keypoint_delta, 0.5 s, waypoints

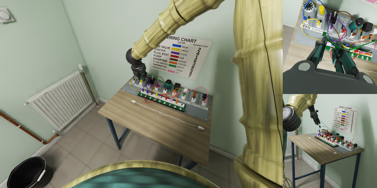R 8 475 677, 22 88 42, 88 0 -47, 26. Base. Camera 684, 0 69 72, 100 0 0

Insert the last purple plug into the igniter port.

R497492495504501498496500502 B500500500
